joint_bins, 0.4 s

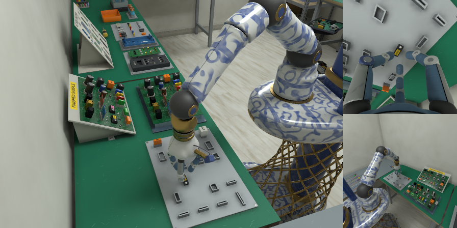R joints -29 48 1 82 0 50 19, 534 269 57, 0 1 -100, 98 18 0, 30, tips 0 -23 146, 20 11 147, -20 11 147. Torso joints 535. Base. Camera 632 792 697, -10 -78 -62, -99 14 -2

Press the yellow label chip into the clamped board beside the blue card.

128 132 128 129 128 124 128 55 128 128 128 128 128 128 128 128 128 128 128 128 128
